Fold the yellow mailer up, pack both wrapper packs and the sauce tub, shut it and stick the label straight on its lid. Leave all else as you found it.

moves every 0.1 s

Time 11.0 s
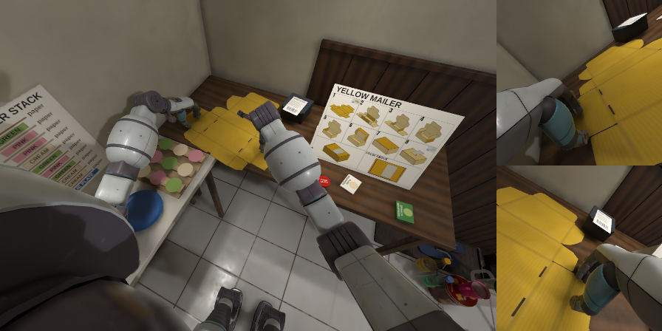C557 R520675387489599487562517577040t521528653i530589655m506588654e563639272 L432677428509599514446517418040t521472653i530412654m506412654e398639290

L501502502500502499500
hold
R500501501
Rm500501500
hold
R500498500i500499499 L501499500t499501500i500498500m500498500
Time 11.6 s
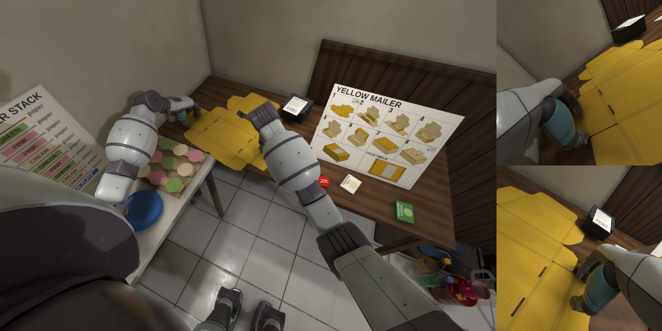C557 R520675387489598487562517577040t521528653i530588655m506588654e562639272 L432677428510599514445517418040t521472653i530412654m506412654e398639290

R498484498501498499500e506498503 L503483499500502500500t499505500i500494500m500495500
R495471494503496498500e509498502 L505467497500505501500t500510500i500491500m500492500
R487474481506492496500i500501500e512504489 L513467498500511502500t501512500i500490500m500490500
R478491466509488495500e513513474 L521483498498517503500t501512500i500489500m500489500
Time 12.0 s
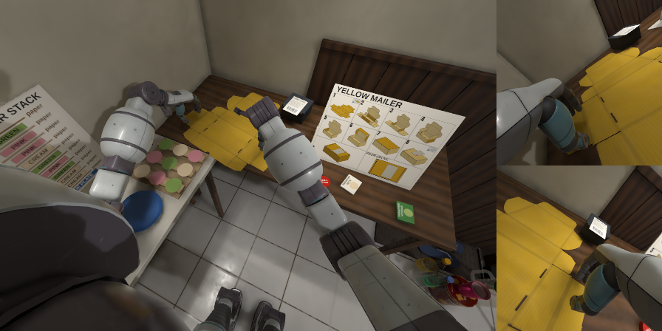C557 R518666383492599491558512581040t521528653i530587654m506589654e565639271 L434667427509599514439516422057t521481653i530403654m506404654e395636292

R472504458510485494500e516518465 L527496499497521504500t501509500i500491500m500491500
R470506457511483495500e517517465 L527496500497521504500
R470505457510483495500e518514466 L527497500497521504500
R469507455509483495500e517512467 L528498500497521503500t500501500m500499500
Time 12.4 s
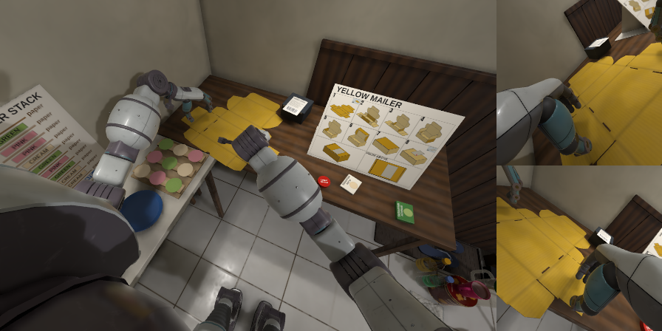C557 R507668367501600505539495592040t521528653i530588654m506589654e572646257 L445666426506600508419509442074t522489653i530395654m506395654e396631302

R467507454509483496500e516509469 L529498500497521503500
R465510453508482497500e515508470 L530498500497520503500
R463514455506482498500e512508473 L532500499497520504500
R461518458505482499500e508507477 L534500499497521504500
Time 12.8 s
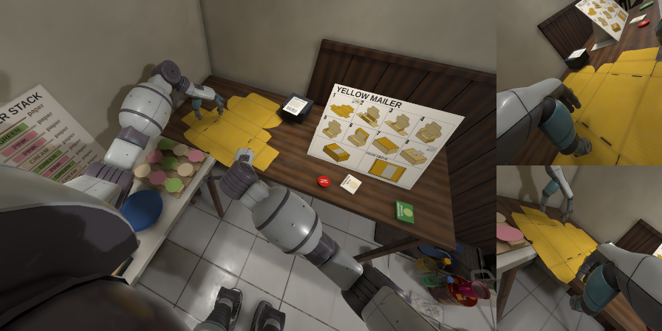C557 R493671350504598518515482597040t521528653i530588654m506589654e578649246 L457665426503600503405503468075t521490653i530395654m506395654e402626314

R458521462505483500500e504506480 L536499499497521503500
R458523465504483501500e502505483 L538499499497520503500
R457525468503484501500e500504486 L541502498497520503500
R460525471503485502500e498503489 L545503498496521502500
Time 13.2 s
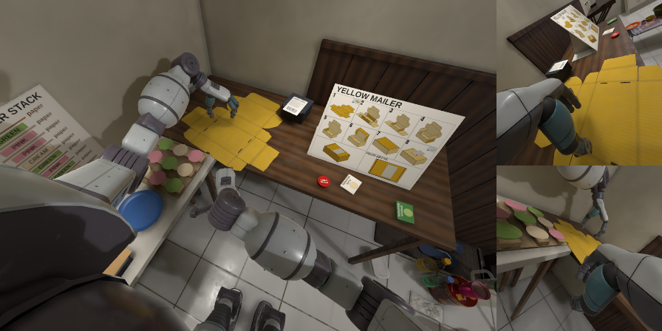C557 R476679335500597524493476597040t521528653i530588654m506589654e578652239 L472666425498600499400498496075t521490653i530395654m506394654e413621324

R473517481502490502500e499502494 L547503498496521502500
L549505498495520502500
L551506498495520502500
L549504498496519501500
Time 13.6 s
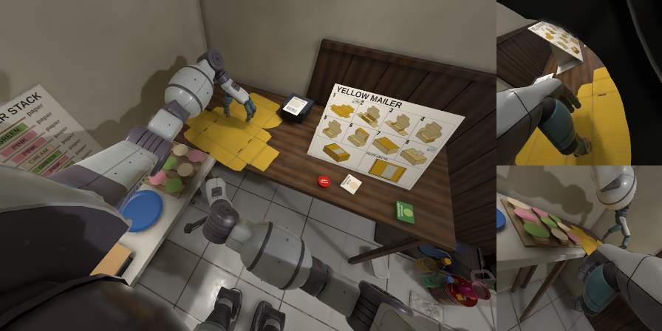C557 R469683330496596526485473595040t522528653i530588654m506589654e578652237 L491667424495600493403497525075t521490653i530395654m506394654e431614335

L532503498497512501500
L512502498499505501500
hold
hold
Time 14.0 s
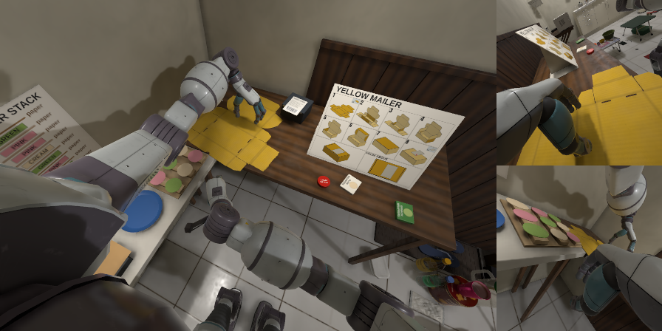C557 R469683331496596526485474595040t522528653i530588654m506589654e578652238 L499668423493599492407497536075t521490653i530395654m506394654e439610339

hold
Ri500517500m500514500
Ri500519501m500519503
Ri500519500m500519502
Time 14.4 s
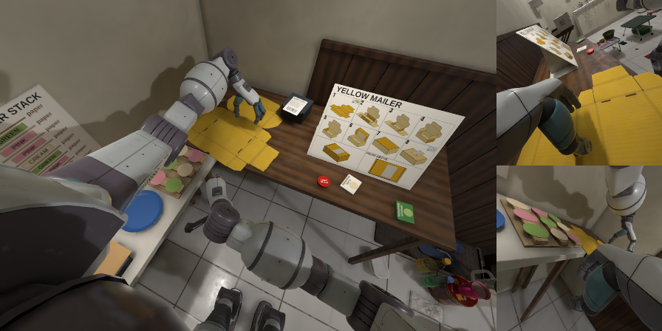C557 R469683331496596526485474595053t522528653i530601655m506600655e578652237 L499668423493599492407497536075t521490653i530395654m506394654e439610339

Ri502519499m501519501
Ri503519497m501520499 L500500500
Ri503519496m500520498
Ri502519495m500520497
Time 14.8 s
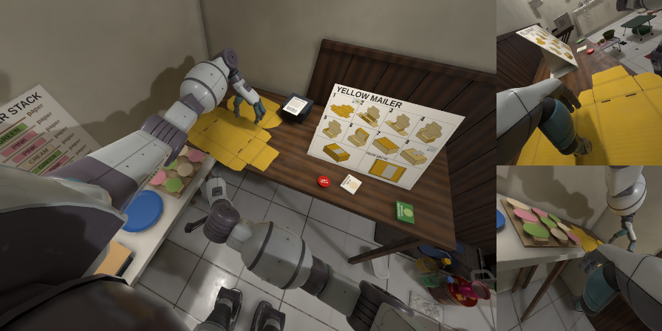C557 R469683331496596526485474595077t522528653i532625652m507625656e578652238 L499668423493599492407497536075t521490653i530395654m506394654e440610339

Ri502519494m500520496
Ri502518492m500520494
Ri502518491m500519493
Ri502517490m500519491
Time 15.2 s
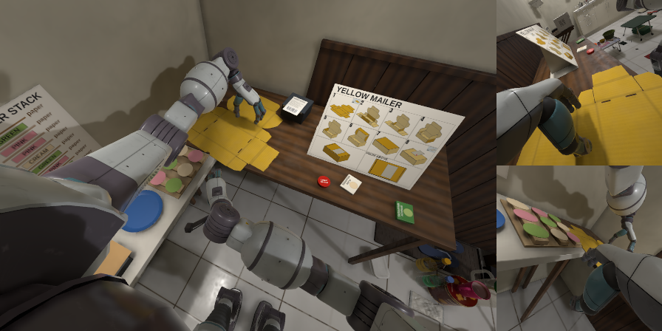C557 R469683331496596526485474595102t522528653i535649643m506651650e578652238 L499668423493599492407497536075t521490653i530395654m506394654e439610339

Ri501516489m500518490
Ri501513489m500517489
Ri501512489m500513492
Ri501512488m500508495
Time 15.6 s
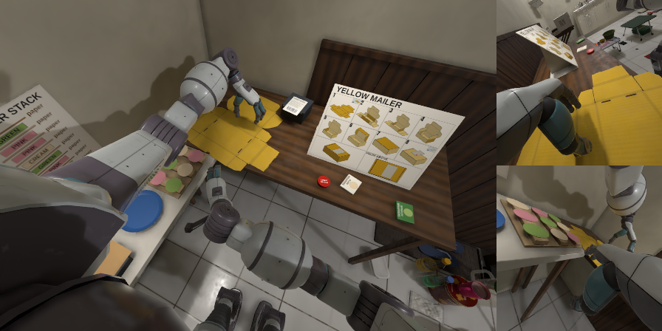C557 R469683331496596526485474595119t522528653i536667630m506673637e578652237 L499668423493599492407497536075t521490653i530395654m506394654e439610339

R499501499i501510490m500506497
Rm500505497
Rm500505497
Rm500505497
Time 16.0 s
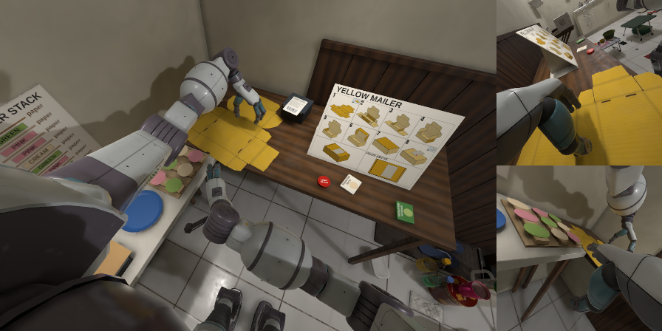C557 R469684330496596526485474595119t522527653i537677620m506680633e578652237 L499668423493599492407497536075t521490653i530395654m506394654e439610339

Rm500505497
Rm500505496
R501504500m500505495 L499507499
R501511500m500504496 L498519497
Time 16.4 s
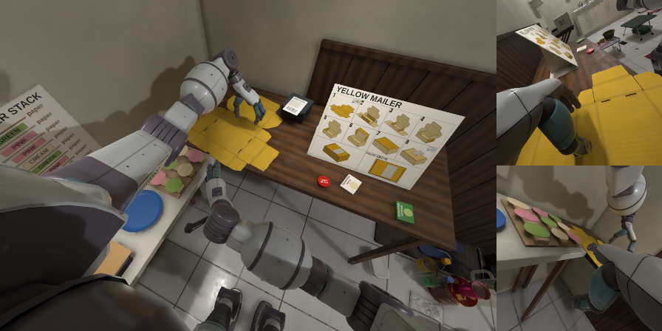C557 R469684331496596526485474595119t522528653i537677620m506688627e578652237 L499670423493599492407497536075t521490653i530395654m506394654e440610339

R501517501 L497525496
R500519501 L498520498
R500518502 L499510500
R500518501e500500498 L500508500
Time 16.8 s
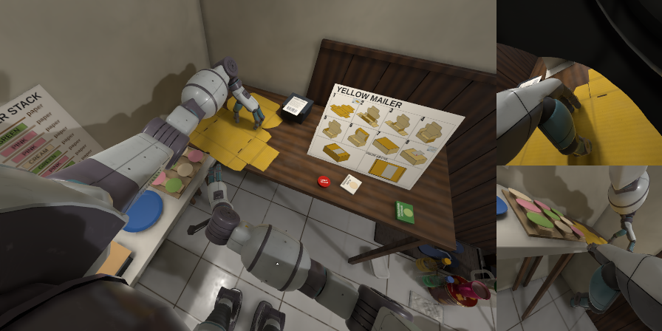C557 R469692331496597526485474595119t522527653i537677620m506689626e578653235 L498677422494599492407497536075t521490653i530395654m506395654e440612338

R501519501e500500499 L499508499
R501519501e500500498
R501516501
Lm500498502
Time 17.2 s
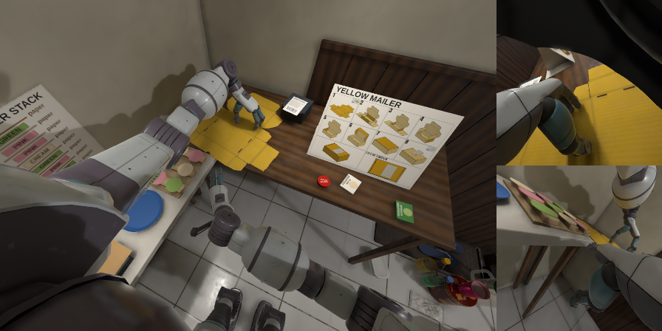C557 R469699332496597526485474595119t522528653i537677620m506689626e577653235 L498677423495600492407498536074t521490653i530395654m506395653e441612338

hold
R500499501
hold
Lm500498502
Lm500497502
hold
R500499503 Lm500497502
hold
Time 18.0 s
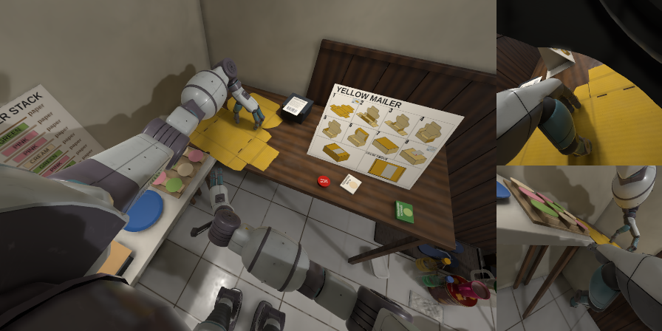C557 R469699332496596526485474595119t522528653i537677620m506689626e577653235 L498677423496600492407499536074t521490653i530395654m506395654e440612338

Lm500496503
hold
hold
hold
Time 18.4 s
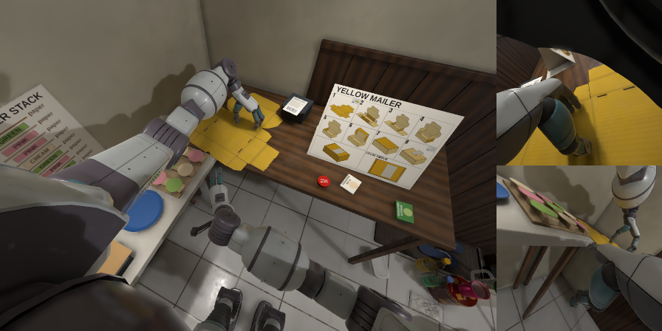C557 R469698332496596526485474595119t522528653i537677620m506689626e577653235 L498677423496600492407499536074t521490653i530395654m506395655e440612338

Le496496503
Le490491506
L499507500m499495501e487487508
Lm499495501e488487508
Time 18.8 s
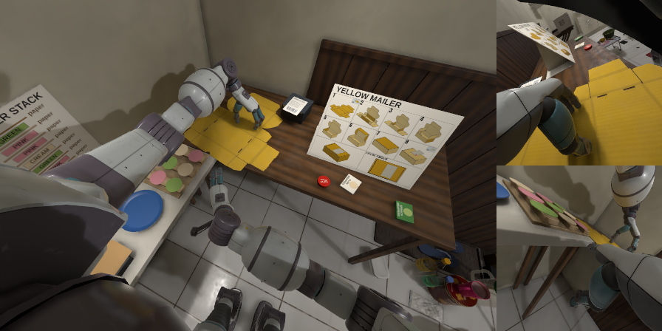C557 R469698332496596526485474595119t522528653i537677620m506689626e577653235 L498677423495600492407498536074t521490653i530395654m506395655e437609340

Lm499494501e488486508
Le489486508
L500507499e491485508
L500507499499500502500e492484508
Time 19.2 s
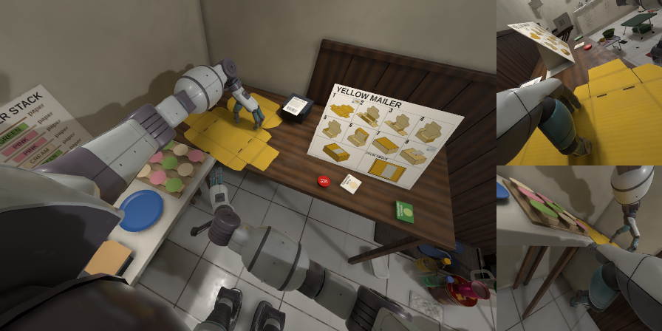C557 R469698332496596526485474595119t522528653i537677620m506689626e577653235 L498677423495600492407498536074t521490653i530395654m505395654e431604343

Le493484509
Le494484509
Lm500493501e496486507
L499507500m500493502
